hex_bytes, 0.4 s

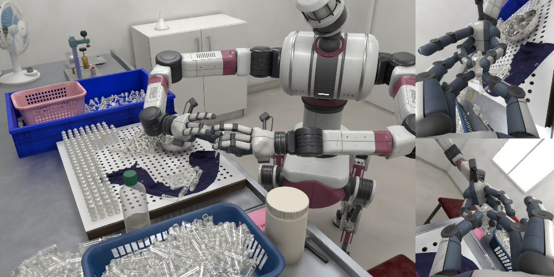R 11 511 963, 86 -3 -50, -35 -75 -56, 6, tips 0 -13 145, 23 78 145, 0 11 146, -23 78 145. L 23 536 943, -96 15 24, 26 82 51, 11, tips 0 4 141, 23 -62 147, 0 -25 148, -23 -40 147. Camera 676, -2 48 88, 100 4 0

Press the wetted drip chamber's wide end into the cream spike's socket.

7FC85A80C7E47EBB8DFFF8008008008008008008008008008008008008227FF7FB7007DF4F3FFF800800800800800800800800800800800800
